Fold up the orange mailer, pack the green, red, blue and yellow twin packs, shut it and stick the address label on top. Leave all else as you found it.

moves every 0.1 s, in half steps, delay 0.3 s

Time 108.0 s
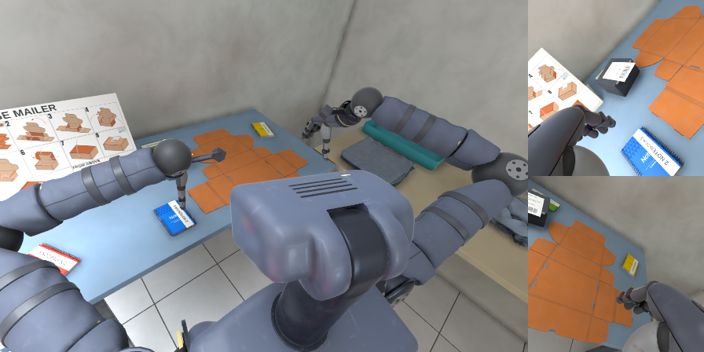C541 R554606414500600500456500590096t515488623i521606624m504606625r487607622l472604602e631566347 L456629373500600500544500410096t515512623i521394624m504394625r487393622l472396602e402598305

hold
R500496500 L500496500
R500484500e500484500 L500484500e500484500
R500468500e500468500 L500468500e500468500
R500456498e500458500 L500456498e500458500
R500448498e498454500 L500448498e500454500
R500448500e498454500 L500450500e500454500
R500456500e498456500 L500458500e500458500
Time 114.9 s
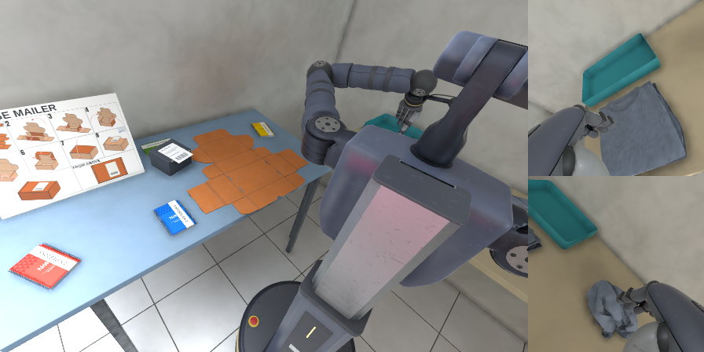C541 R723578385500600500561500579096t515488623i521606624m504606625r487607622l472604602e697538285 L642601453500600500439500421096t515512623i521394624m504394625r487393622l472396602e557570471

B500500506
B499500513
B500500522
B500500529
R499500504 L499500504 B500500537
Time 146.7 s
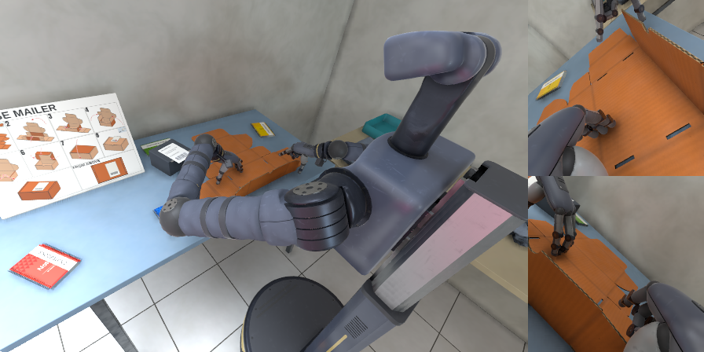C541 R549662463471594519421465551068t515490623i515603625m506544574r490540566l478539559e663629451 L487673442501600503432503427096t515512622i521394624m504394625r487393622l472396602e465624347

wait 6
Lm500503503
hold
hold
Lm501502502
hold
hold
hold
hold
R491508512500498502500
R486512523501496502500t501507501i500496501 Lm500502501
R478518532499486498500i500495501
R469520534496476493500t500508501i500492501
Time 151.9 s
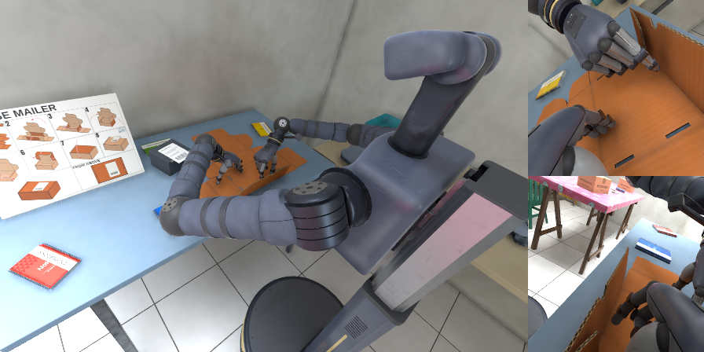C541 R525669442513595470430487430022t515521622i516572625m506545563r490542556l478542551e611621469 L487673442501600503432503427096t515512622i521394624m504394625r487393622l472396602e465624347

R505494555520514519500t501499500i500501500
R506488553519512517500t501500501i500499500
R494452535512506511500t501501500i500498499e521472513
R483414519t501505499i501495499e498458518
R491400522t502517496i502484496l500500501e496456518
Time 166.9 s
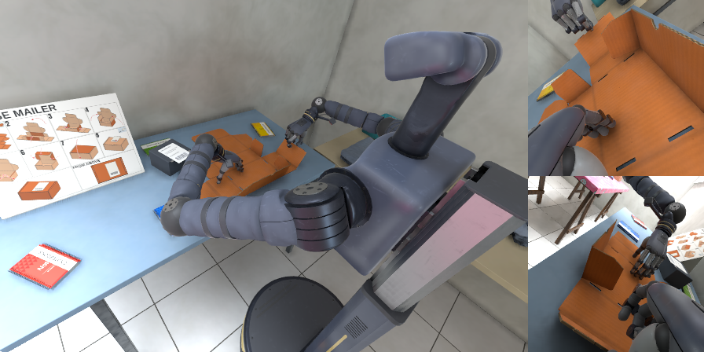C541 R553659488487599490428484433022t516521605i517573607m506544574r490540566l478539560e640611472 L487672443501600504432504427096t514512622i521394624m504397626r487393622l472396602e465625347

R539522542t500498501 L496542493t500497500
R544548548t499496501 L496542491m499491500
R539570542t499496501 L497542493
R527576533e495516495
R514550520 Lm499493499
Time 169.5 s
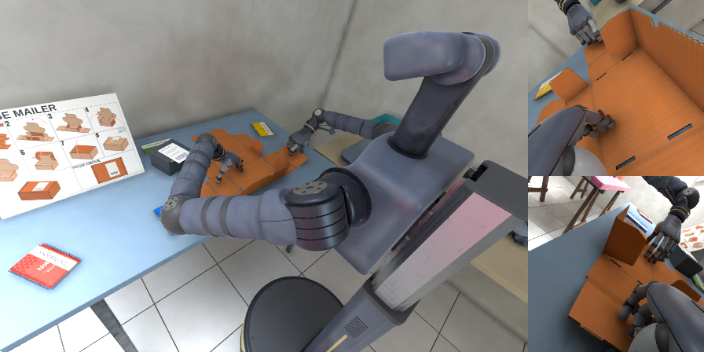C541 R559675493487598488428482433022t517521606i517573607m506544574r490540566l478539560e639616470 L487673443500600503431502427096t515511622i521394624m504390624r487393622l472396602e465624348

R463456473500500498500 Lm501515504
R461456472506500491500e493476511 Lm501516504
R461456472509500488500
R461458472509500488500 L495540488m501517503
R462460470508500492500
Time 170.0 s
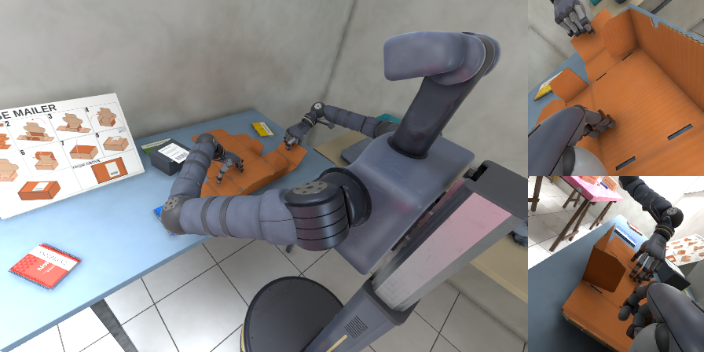C541 R552662486483597485429478434022t517521607i517573607m506544574r490540566l478539560e640614471 L487673443500600503431502428096t515512622i521394624m504390624r487393622l472396602e465624348

R460462468505500495500 Lm501518503
R456466467 Lm500519503
R455472467
R455476465498500500500 Lm501520503
R453482464496500501500t500501499
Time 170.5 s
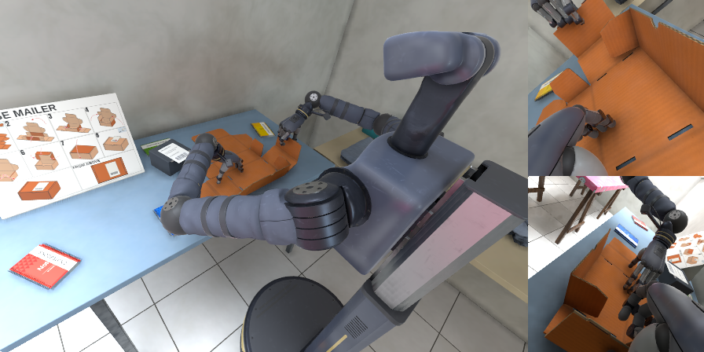C541 R543650478491599493427489432022t517521607i517573607m506544574r490540566l478539560e635609474 L487673443500600503431502428096t515512622i521394624m504390625r487393622l472396602e465624347

R452488462495500503500e470498503 Lm501521503
R453494464497500505500 Lm501522503
R460498470497500505500
R468500478495500503500 Lm501523502
R477502486
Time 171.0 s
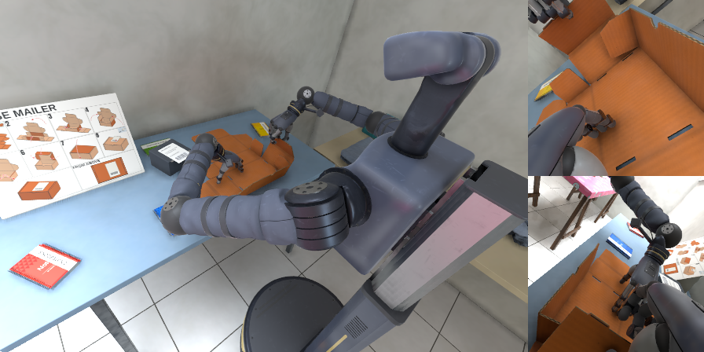C541 R531643467490599491427487433022t517521606i517573607m506544574r490540566l478539560e627608475 L487673443500600503431503428096t515512622i521394624m504391625r487393622l472396602e465624347

R488500497498500501500 Lm501524502
R509496514497500503500t499500500
R531494534
R548492550497500503500
R556492559 L495528488m500518503
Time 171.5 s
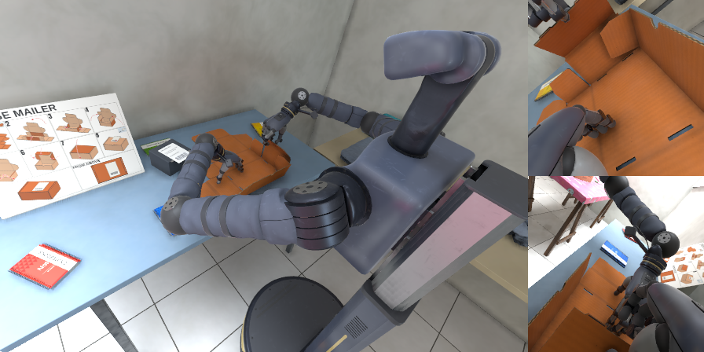C541 R525642461488599489428483433022t517521606i517573607m506544574r490540566l478539560e623609475 L487673443501600503431503428096t515512622i521394624m504394625r487393622l472396602e465624347

R558496559 L494506490m500516503
R558498559498500500500t500500501e540486497 L496474489493494503500
R558496557e535482498 L504434482496484501500t500501501m501512502
R558494551 L517410473500472500500t499503500m500492499
R551494543t501500500 L529424456502458500500t499503500m500484498
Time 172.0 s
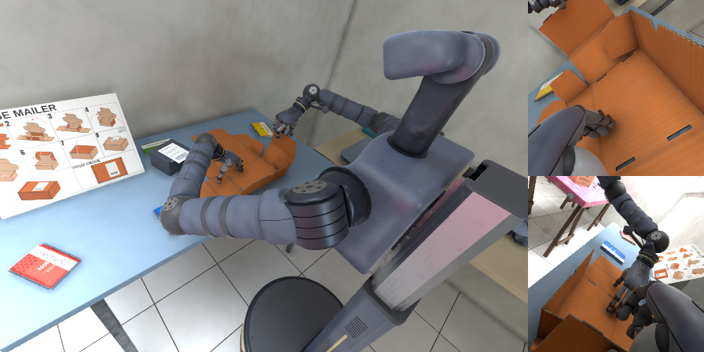C541 R538640474485598487428480433022t516521606i517573607m506544574r490540566l478539560e634608474 L487672442501600502431502428096t516509623i521394624m504400626r487393622l472396602e465624347

R539494534 L534446444502448500500m500485498
R525496524 L535464440502446499500m500491498
R515498514 L537474441503446497500
R507498506 L539476439503446497500
R502500500 L536478445505450497500
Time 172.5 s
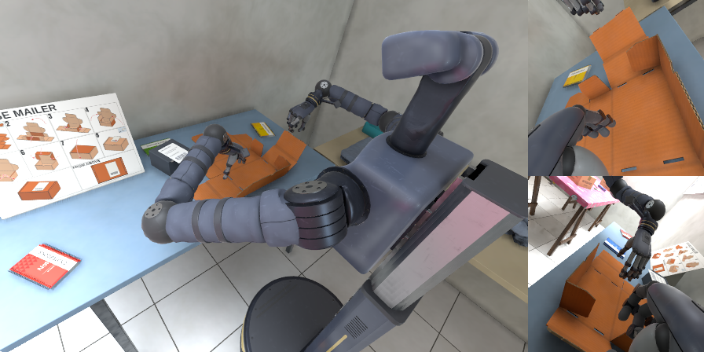C541 R552638487484598486428479434022t517521607i517573607m506544574r490540566l478539560e641605473 L492654433499600503456502410096t515512623i521394624m504398626r487393622l472396602e459618335

L530482454504456499500
L521486464502466499500
L516490475500476498500
L510494484500484498500
L506498493
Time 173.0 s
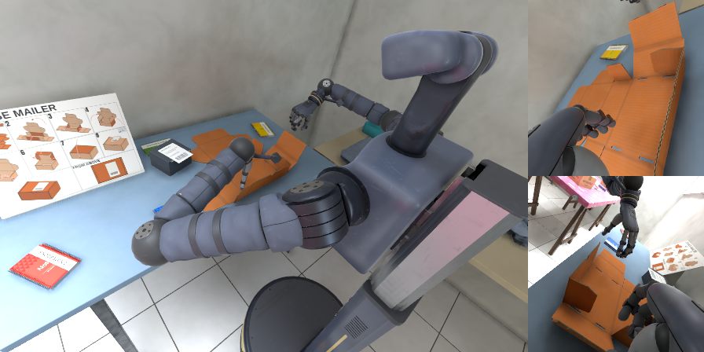C541 R554638489485598486428479433022t517521607i517573607m506544574r490540566l478539560e642604473 L501648418499600507502507400096t515512623i521394624m504394625r487393622l472396602e459620324

hold
hold
hold
hold
R500498498
R503498497
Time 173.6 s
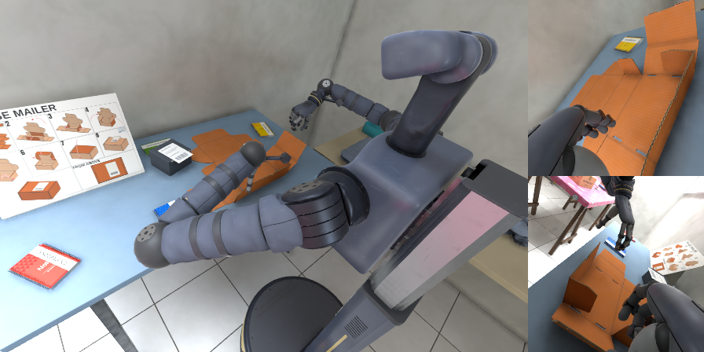C541 R554638489485598486428480433022t517521607i517573607m506544574r490540566l478539560e642604473 L504646414499600508515508401096t515512623i521394624m504394625r487393622l472396602e460622324

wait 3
Ri500501502
Rt501496507i499507510m500500510r500499504l501500501
Rt502485516i501518517m499511532r499499521l502496511
Rt500474516i502524514m498540547r497522548l500507535
Rt499474508i504522505m498553538r497553550l495538546
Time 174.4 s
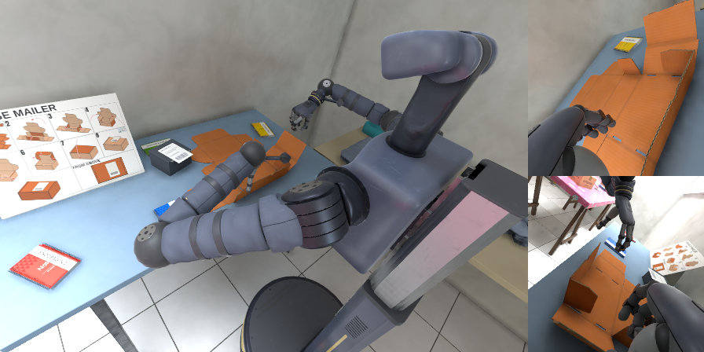C541 R554638489485598486428480433022t517521607i517573608m506544574r490540566l478539560e642604473 L504646414499600507515508401096t515512623i521394624m504394625r487393622l472396602e460622324

Rt498483501i503510501m499545517r498564530l491566528
Rt498493499i503506499m500524501r500539507l494551508
Rt498496499m500513499r500519498l498527494
Rr500508498l500509496
Rl500505497
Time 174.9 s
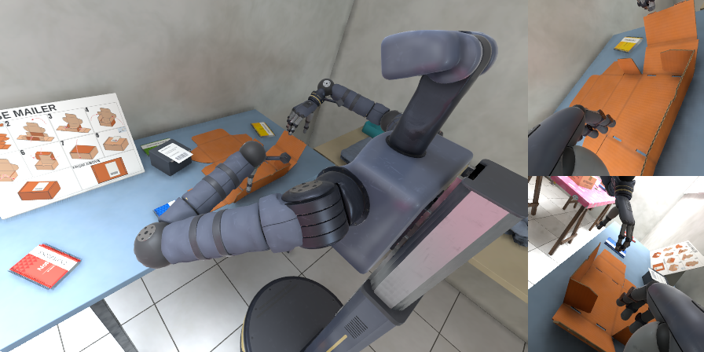C541 R554638489485598486428480433092t517491624i519603625m504593626r487587624l475575609e642604473 L504646414499600507515508401096t515512623i521394624m504394625r487393622l472396602e460622324

Li499500500m500507500r500502500
Li497500500m500533495r500520501l501508504
Li495500500m501555473r501552487l503537506
Li495501500m502550457r502561457l507561486
Lm504526461r502541450l506552460
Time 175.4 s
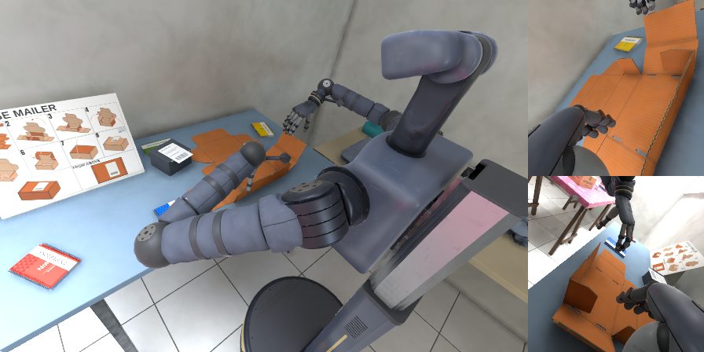C541 R554638489485598486428480433096t515487623i521606624m504606625r487607621l472602604e642604473 L504646414499600507515508401096t515512623i521394624m504396625r487394622l472396602e460622324

Lm502507477r501513464l504525456
Lm500502493r501501487l500503475
Lm500500496l500500492
R495500497 Lr500500498l501500498
R472494489503504497500 Lr500499496l501500496
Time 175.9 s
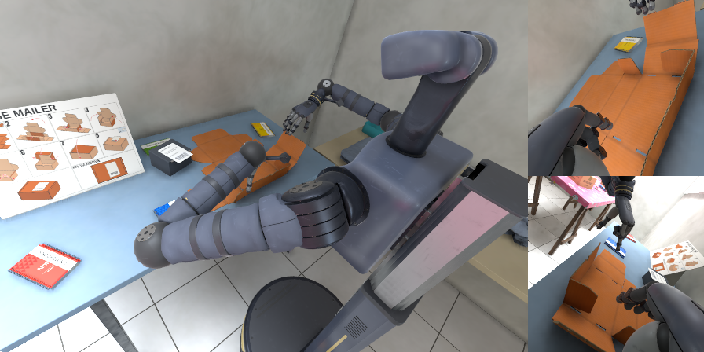C541 R554638489485598486428480433096t515487623i521606624m504606625r487607621l473602604e642604473 L504646414499600507515508401072t515512623i515395624m506456579r489460573l479462571e460622324

R443490480508508492500 Lr500500498l501500498
R408496472511514488500e441492515 Lr500500498l500500498
R387506465511520486500
R379518463509522488500
R379528465506522491500 L498504500500498500500
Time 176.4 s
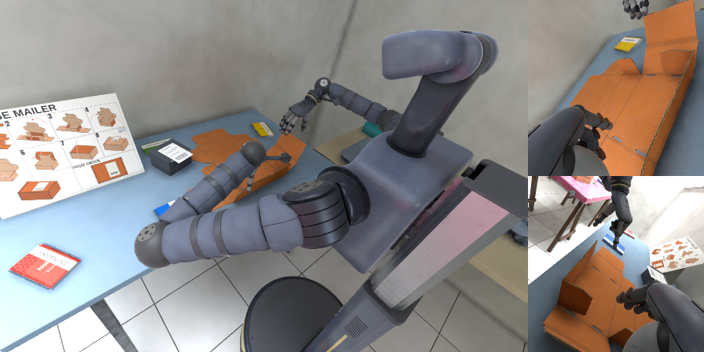C541 R548637486487599489426483435096t515487623i521606624m504606625r487607621l473602604e638604474 L504646414499600507515507401072t515512623i515395624m506456575r490460567l479461561e460622324

R380534467506524493500 L494526499510488502500t500494502i500506502m500500499r500500499l500499499
R386540469505524495500e407506492 L491548496519476507500t500498501i500502501r500499500
R410558472503520495500e427512487 L487556495525470508500t500492502i500508502m500500499r500499499l500500499e526542459
R439576481503516497500e448524484 L484554498525470506500t500501500i500498500m500501500r500500501l500500501
R471584493502510499500 L485548505521476507500
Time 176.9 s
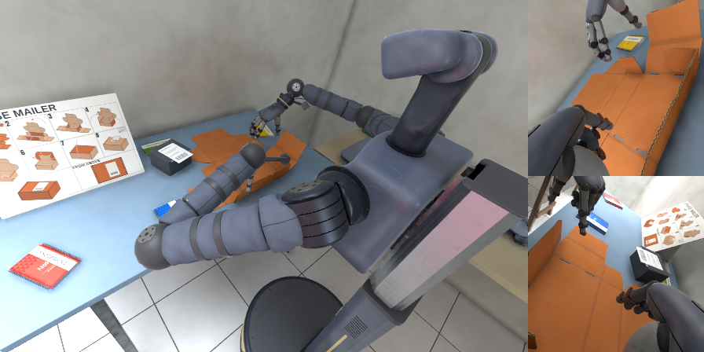C541 R517642478497600498413496451096t515487623i521606624m504606625r487607621l473602604e614605476 L503648414498599510519510402070t515511623i515396624m506456575r490460566l479461560e461623323

R494582501 L488538507517482508500
R502566500 L490526508511488505500
R500546500 L493518504507492504500m500499500r500500499
R500524500 L496508501
hold
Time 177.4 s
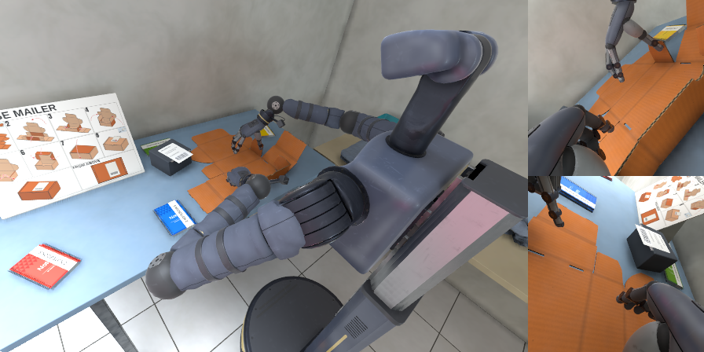C541 R503661473501600500408501461096t515487623i521606624m504606625r487607621l473602604e601611472 L499662415487595528540531413066t515509624i515399625m506457574r490460567l478461560e468634314

hold
L500500500t499500500
R500502500
R500514500
R502524500
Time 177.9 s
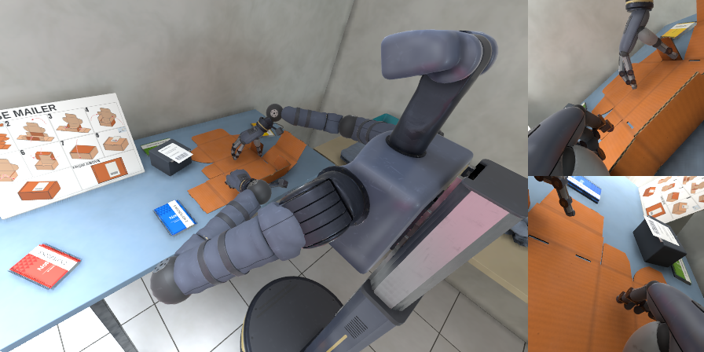C541 R503667473500600500408500461096t515487623i521606624m504606625r487607621l473602604e601614471 L498664416485594530542534416068t516510624i515398625m506456574r490460566l478461560e470636313

R502526500
R502522500 L500500502502500500500
R500520500 L492504506504500501500
R502526500 L485510513504502501500t500496500i500504500
R502532500 L477510525496512499500t500495500i500504500
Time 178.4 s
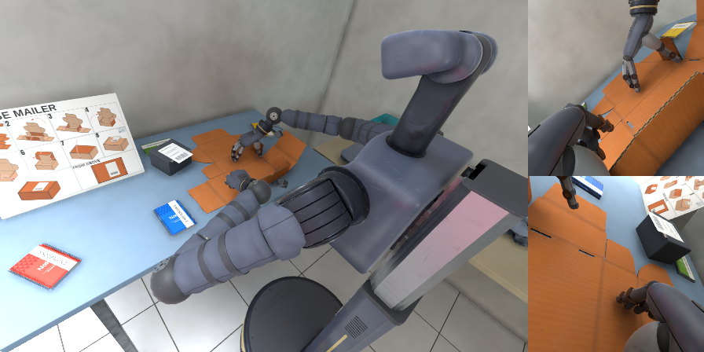C541 R503672474500600500408500461096t515487623i521606624m504606625r487607621l473602604e601616470 L497664416485594530542534416068t515510624i515398625m506456574r490460566l478461560e470636313

R502538500 L473508537489522495500t500491500i500507500
R504538501 L476508542486534497500t500499500l500500499
R504538501t501503501m499503502 L484508541486544499500t500493502i500501500m500500499r500500499
L493508539485548501500t500493502i500500501m500500498r500499498l501500498
R504538501m499504502 L501506537487550503500t500486501i500507501m500500497r500500497l501500497
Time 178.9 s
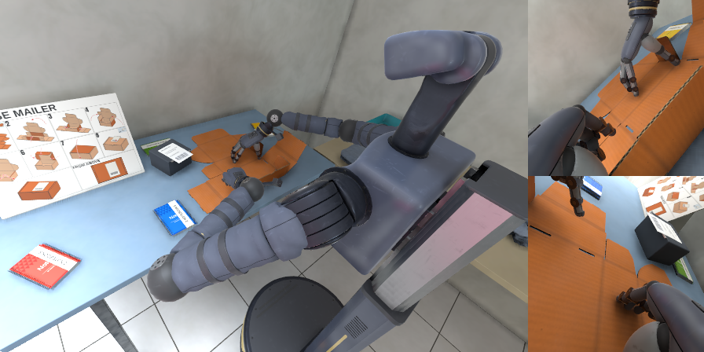C541 R502673473496600500408497461096t515486622i521606624m504605624r487607621l473602604e601618469 L494666420488595530535532412058t515504624i515405627m506456574r490460566l478461560e467632314

Rt501504501 L510506535489552504500t499487500i500509500m500500497r500500497e471450543
Rt501505502m499505502 L514506534491552504500t500489500i500508500m500500497r500499498l500500498
L520506536493554503500t500491500i500505500
Rt501506502m499506502 L525504535494554501500t500490499i500507499r500499499
L525504533494552499500t501490499i501507499m500500499l500499499
